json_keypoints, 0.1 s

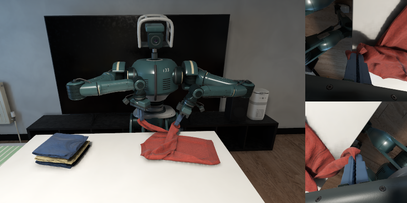R 238 -87 940, -13 2 -99, -67 -74 7, 3. L 259 112 915, -9 -43 -90, 99 -16 -3, 3. Base. Camera 1196 -48 1373, -94 3 -33, 3 100 -1
{"right": {"points": [252.9, -88.7, 1058.6, 245.3, -78.2, 938.8, 229.8, -95.3, 940.5]}, "left": {"points": [270.6, 163.3, 1022.7, 270.6, 109.7, 914.7, 248.2, 113.3, 915.3]}, "base": [0.0, 0.0, 0.000]}

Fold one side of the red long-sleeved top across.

{"right": {"points": [252.9, -88.6, 1058.7, 244.6, -78.9, 938.9, 230.5, -94.5, 940.5]}, "left": {"points": [277.4, 172.4, 1023.9, 273.7, 121.0, 915.1, 253.3, 125.9, 915.4]}, "base": [-0.2, 0.1, 0.000]}
